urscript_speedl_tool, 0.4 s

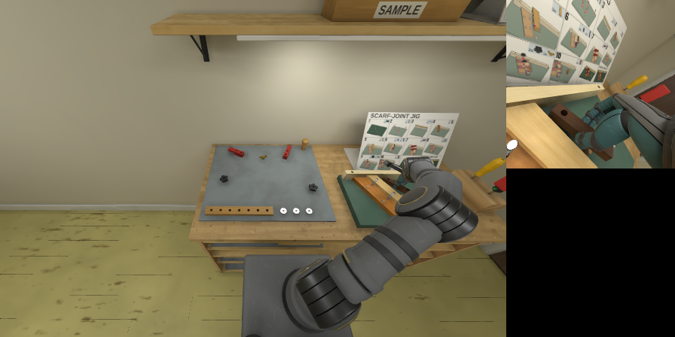R 635 597 434, 2 100 2, 90 -3 43, 16, tips 15 24 105, 20 52 106, 6 52 105. Base. Head 0 49. Camera 1545, 0 75 66, 100 0 0

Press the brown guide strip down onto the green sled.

speedl(in_tool([0.001, -0.005, 0.006, 0.00, 0.00, 0.00]), a=5)
rq_move(252)
set_thumb([-0.004, 0.001, 0.000])
set_index([0.000, 0.000, 0.000])
set_middle([0.000, 0.000, 0.000])
set_base([0.000, 0.000, 0.000])
set_head([0.00, 0.00])
